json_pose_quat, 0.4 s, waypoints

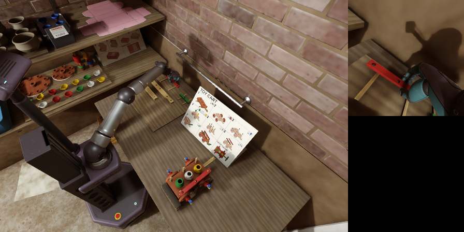R 791 277 841, 0 0 -100, 100 3 0, 14, tips 15 31 124, 24 60 125, 7 60 125, -10 41 57, -21 40 52. Base. Camera 169 -610 1865, 34 48 -81, 81 -58 -1
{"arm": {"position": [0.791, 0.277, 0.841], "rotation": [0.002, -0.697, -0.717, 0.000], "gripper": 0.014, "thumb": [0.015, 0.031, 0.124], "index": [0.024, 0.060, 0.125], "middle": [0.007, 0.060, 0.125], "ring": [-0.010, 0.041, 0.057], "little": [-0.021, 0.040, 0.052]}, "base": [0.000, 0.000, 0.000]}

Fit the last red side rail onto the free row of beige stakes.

{"arm": {"position": [0.756, 0.222, 0.884], "rotation": [-0.001, -0.752, -0.659, -0.001], "gripper": 0.000, "thumb": [0.016, 0.041, 0.122], "index": [0.023, 0.055, 0.124], "middle": [0.006, 0.054, 0.123], "little": [-0.021, 0.042, 0.051]}, "base": [0.000, -0.001, 0.000]}
